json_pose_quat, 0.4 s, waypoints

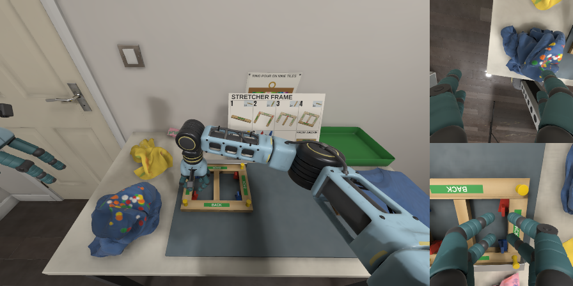R 468 11 873, -1 2 -100, 15 99 2, 17, tips 19 -17 131, 19 17 131, -19 16 131, -19 -16 131. L 399 373 1082, 0 0 -100, 0 -100 0, 112, tips 19 66 131, 19 -66 131, -19 -66 131, -19 66 131. Base. Camera 137 -10 1357, 74 -11 -66, -14 -99 0
{"right": {"position": [0.468, 0.011, 0.873], "rotation": [0.005, -0.074, -0.997, -0.011], "gripper": 0.017, "thumb": [0.019, -0.017, 0.131], "index": [0.019, 0.017, 0.131], "middle": [-0.019, 0.016, 0.131], "ring": [-0.019, -0.016, 0.131]}, "left": {"position": [0.399, 0.373, 1.082], "rotation": [0.001, 1.000, 0.000, -0.001], "gripper": 0.112, "thumb": [0.019, 0.066, 0.131], "index": [0.019, -0.066, 0.131], "middle": [-0.019, -0.066, 0.131], "ring": [-0.019, 0.066, 0.131]}, "base": [0.000, 0.000, 0.000]}

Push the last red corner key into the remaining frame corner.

{"right": {"position": [0.452, -0.064, 0.932], "rotation": [0.006, -0.074, -0.997, -0.010], "ring": [-0.019, -0.017, 0.131]}, "left": {"rotation": [0.000, 1.000, 0.000, -0.001]}}
